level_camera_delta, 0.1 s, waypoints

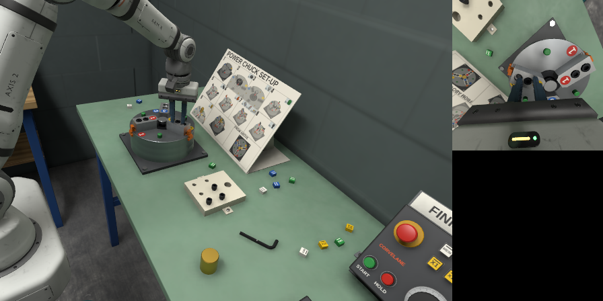R -94 480 827, 1 100 0, -100 1 4, 22. Base. Camera 1474, 7 58 81, 99 -12 0

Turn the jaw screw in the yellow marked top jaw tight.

R500494499500501500500 B500500500
